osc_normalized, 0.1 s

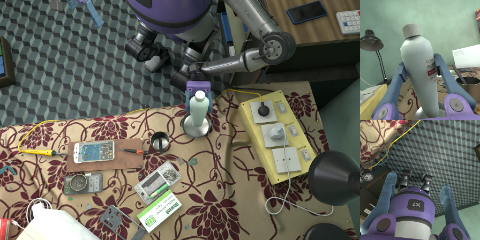R 443 48 333, 0 0 -100, 0 -100 0, 100. L 410 476 156, 73 53 44, 59 -81 0, 59. Camera 737 654 1029, -27 -21 -94, -62 78 0

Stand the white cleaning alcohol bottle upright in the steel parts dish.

[0.000, 0.000, 0.000, 0.000, 0.000, 0.000, -1.00, 0.010, 0.006, -0.014, -0.019, 0.024, 0.000, 0.13]
